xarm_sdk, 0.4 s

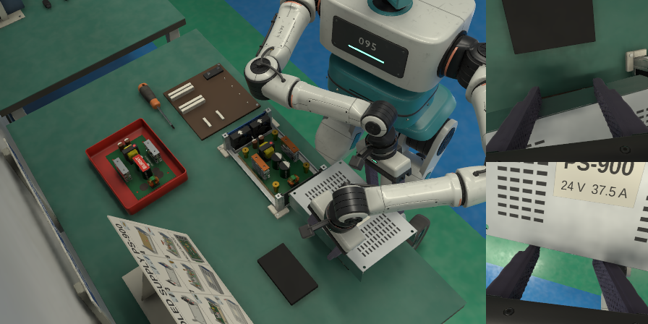R 336 209 87, 6 25 -97, -24 -94 -26, 73. L 519 151 89, -5 -25 -97, -24 -94 26, 72. Base. Camera 1035 475 1267, -40 -43 -81, -65 75 -8
right.set_servo_cartesian([335.8, 209.3, 87.4, -165.1, 0.3, -14.2])
right.set_gripper_position(483)
left.set_servo_cartesian([519.2, 151.1, 88.7, 165.0, -0.7, -14.2])
left.set_gripper_position(476)
base.move(0.0, 0.0, 0.0)

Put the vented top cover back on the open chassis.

right.set_servo_cartesian([327.4, 136.4, 116.3, -165.0, -0.1, -14.3])
left.set_servo_cartesian([501.4, 78.9, 116.7, 164.9, 0.0, -14.4])
